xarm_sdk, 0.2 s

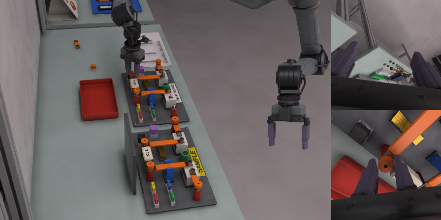R 336 -282 98, 0 0 -100, -35 94 0, 31. L 363 505 237, 31 41 -86, -26 90 34, 94. Base. Camera 1332 897 1098, -57 -55 -61, -72 69 5
right.set_servo_cartesian([335.8, -282.1, 98.3, 179.9, 0.2, -159.5])
right.set_gripper_position(276)
left.set_servo_cartesian([363.0, 505.4, 236.8, 158.3, 22.9, -172.6])
left.set_gripper_position(850)
base.move(0.0, 0.0, 0.0)

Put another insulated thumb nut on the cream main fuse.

right.set_servo_cartesian([337.0, -281.4, 98.4, 179.9, 0.2, -134.0])
left.set_servo_cartesian([363.2, 505.4, 236.9, 158.3, 22.9, -172.6])
base.move(0.1, 0.1, 0.0)
